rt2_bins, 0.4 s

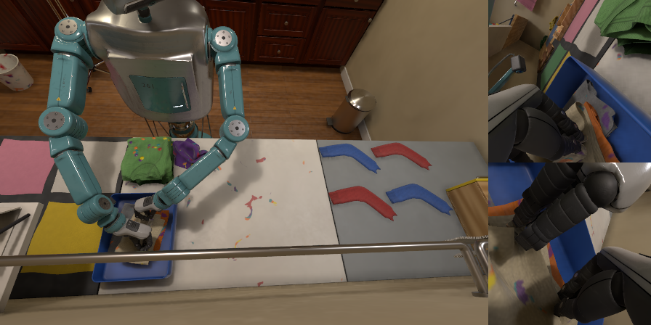R 689 -47 50, 49 -8 -87, 4 100 -7, 0, tips 15 37 126, 22 51 126, 4 50 127. L 579 -41 46, 26 -13 -96, -1 99 -14, 0, tips 11 -41 124, 21 -47 124, 4 -52 126. Base. Camera 782 239 905, -44 10 -89, 4 100 9

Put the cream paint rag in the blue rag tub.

0 128 129 126 128 128 128 255 128 128 128 128 128 128 128 128 128 129 129 127 128 128 128 255 128 128 128 128 128 128 128 128 128 128 128 128
